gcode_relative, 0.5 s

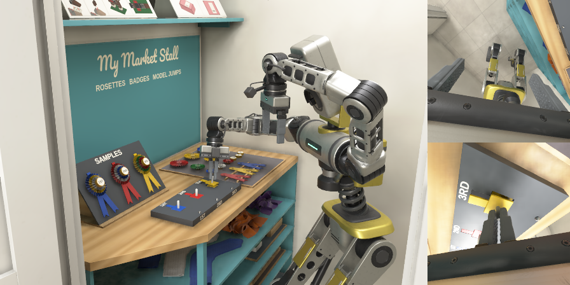R 401 -269 919, 13 28 -95, -99 9 -11, 6. L 313 135 1192, 0 0 -100, 0 -100 0, 110. Base. Camera 789 1346 1533, -23 -93 -27, -97 24 0

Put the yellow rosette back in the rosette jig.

T1 G91 G1 X-2.3 Y-0.4 Z-5.6 A-0.1 B0.5 C0.0 S0.0
